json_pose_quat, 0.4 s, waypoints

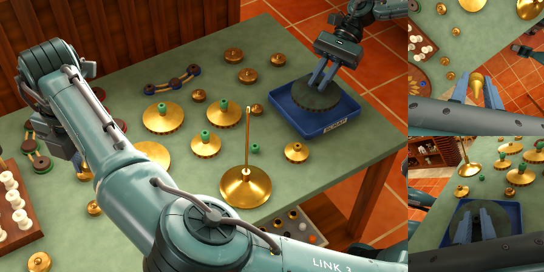R 397 -331 80, 15 85 -50, 98 -18 -1, 16. L 592 224 295, -1 0 -100, -99 -11 1, 27. Base. Camera 195 504 891, 35 -54 -77, -87 -49 -5
{"right": {"position": [0.397, -0.331, 0.080], "rotation": [0.321, -0.668, -0.553, -0.382], "gripper": 0.016}, "left": {"position": [0.592, 0.224, 0.295], "rotation": [0.002, 0.745, -0.667, -0.003], "gripper": 0.027}, "base": [0.000, 0.000, 0.000]}

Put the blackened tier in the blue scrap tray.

{"right": {"position": [0.400, -0.329, 0.046], "rotation": [0.320, -0.667, -0.557, -0.379], "gripper": 0.000}, "left": {"rotation": [0.002, 0.745, -0.667, -0.001], "gripper": 0.000}}
